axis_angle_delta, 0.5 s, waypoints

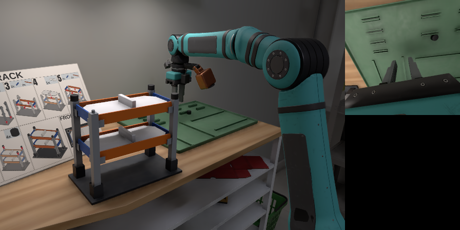R 638 -473 100, 0 1 -100, -33 -95 -1, 31. Camera 220 653 446, 34 -88 -33, -93 -38 4

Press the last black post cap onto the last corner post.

position: -1.5 -11.8 -5.0; rotation: -0.13 -0.02 -0.99 4.2
